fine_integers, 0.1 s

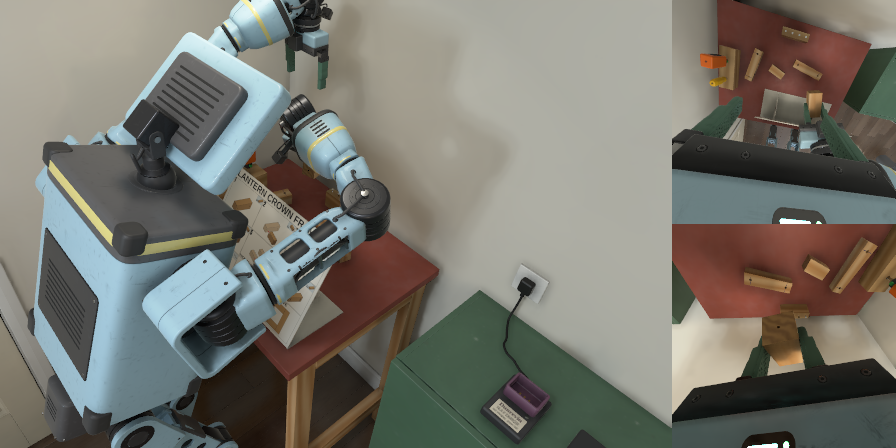R 517 33 323, 42 12 -90, -26 96 1, 37. L 568 142 518, 4 0 -100, 0 -100 0, 110. Base. Camera -239 -782 1072, 55 52 -65, 73 -67 8
51705,3341,32334,-3559,26661,924,3721,56780,14235,51812,31391,20,614,11000,0,0,0

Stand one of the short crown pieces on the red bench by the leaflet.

51628,2115,30784,-1985,27865,489,2726,56799,14216,51805,31392,21,610,11000,-1,-1,0
